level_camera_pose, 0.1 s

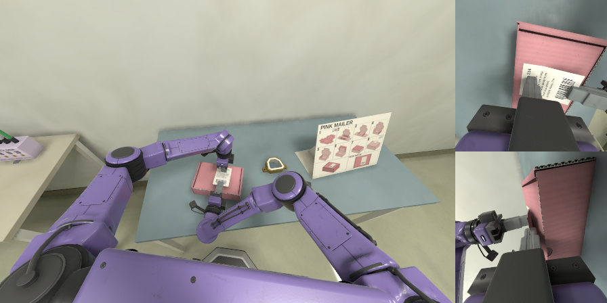R -34 661 318, 18 20 96, -3 98 -20, 0. L -18 665 406, -1 100 -5, -18 -5 -98, 0. Base. Camera 751, 0 79 62, 100 0 0
R491665330518520596497598480000 L496666351499600495482495402000 B500500500

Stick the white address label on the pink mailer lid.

R491665330518521596497598480000 L496667351499600495482495402001
